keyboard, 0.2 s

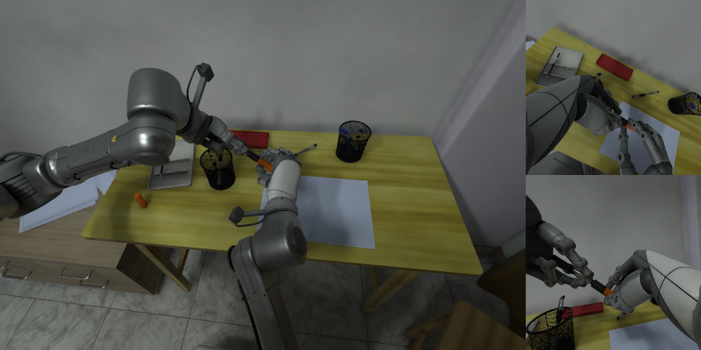R -22 471 418, -38 51 78, 54 -56 63, 9, tips 16 33 135, 25 59 135, 5 59 134, -12 69 132. L -74 432 427, 73 68 -8, 43 -54 -72, 4, tips 17 -40 134, 26 -59 135, 7 -61 135, -11 -46 60. Base. Camera 627, -4 78 62, 100 6 0

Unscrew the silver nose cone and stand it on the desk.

R> x9 L> a1 r1 x4 thumb 0 0 1
